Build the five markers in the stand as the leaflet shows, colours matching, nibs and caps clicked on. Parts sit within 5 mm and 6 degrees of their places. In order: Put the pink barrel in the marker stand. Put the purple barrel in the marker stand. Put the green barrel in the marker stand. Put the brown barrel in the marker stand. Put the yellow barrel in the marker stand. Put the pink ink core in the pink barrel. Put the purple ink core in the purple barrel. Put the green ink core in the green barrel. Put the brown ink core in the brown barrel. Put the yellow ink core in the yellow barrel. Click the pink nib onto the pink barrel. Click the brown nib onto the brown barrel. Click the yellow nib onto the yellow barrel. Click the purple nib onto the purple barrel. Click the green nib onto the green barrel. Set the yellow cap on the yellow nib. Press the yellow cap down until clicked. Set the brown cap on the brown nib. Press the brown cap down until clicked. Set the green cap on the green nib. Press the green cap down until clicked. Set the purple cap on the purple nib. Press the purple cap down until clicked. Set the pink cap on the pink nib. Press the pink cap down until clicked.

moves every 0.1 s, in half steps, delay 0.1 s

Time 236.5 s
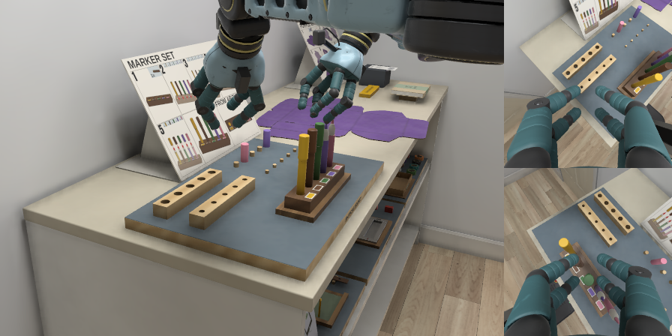C523 R536565480452584474452500588025t519480631i519520631m481521631r481479631e614539547 L494555434483584551595500532019t519518631i519482631m481482631r481518631e546506342

Rt500505500i500495500m500495500r500505500
hold
Rt500505500i500495500m500495500
Rt500505500i500495500m500495500r500505500
Rt500505500i500495500m500495500r500505500
Rt500505500i500495500m500495500
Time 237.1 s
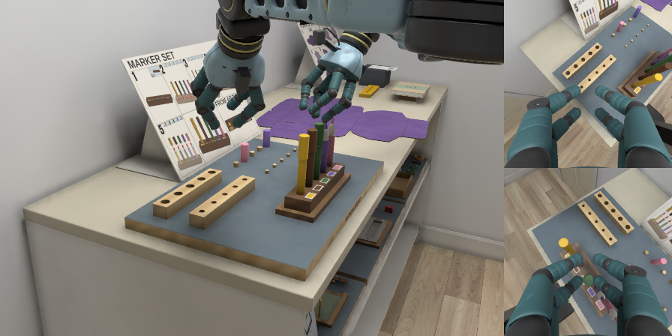C523 R536565480452584474452500588009t519488631i519513631m481513631r481487631e614539547 L494555434483584551595500532019t519518631i519482631m481482631r481518631e546506342

Rt500505500i500495500m500495500r500505500
Rt500505500i500495500m500495500r500505500
Rt500505500i500495500m500495500
Rt500504500i500495500m500495500r500505500
R502500501m500496500r500505500
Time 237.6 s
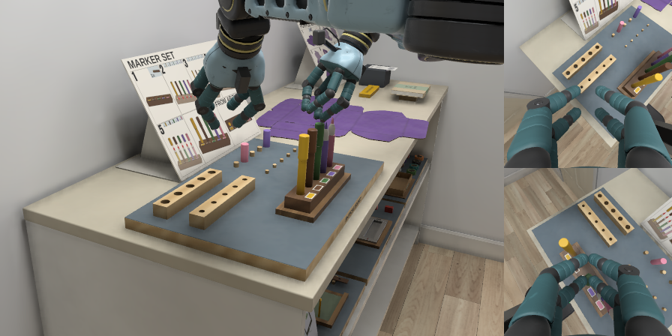C523 R536565480452584474452500588000t519494632i519508632m481507631r481492631e614539547 L494555434483584551595500532019t519518631i519482631m481482631r481518631e546506342

R502504501t500505498i500493497m500494498r500505498
R502510501i500493497m500494497r500505498
R502514501
R502516499t500505498i500493497r500505498
R502516499
